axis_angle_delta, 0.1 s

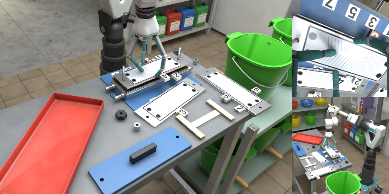R 461 -245 65, 2 9 -100, 27 96 9, 62, tips 0 -17 194, 46 12 199, -46 13 199. Base. Camera 987 -841 587, -51 58 -63, 72 69 7

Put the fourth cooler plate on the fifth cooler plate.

position: 0.1 0.0 0.4; rotation: 0.94 -0.34 0.00 0.1; gripper: 4.7; thumb: 0.0 0.1 0.0; index: -3.5 -0.6 -0.7; middle: 3.5 -0.7 -0.7
base: 0.0 0.0 0.0
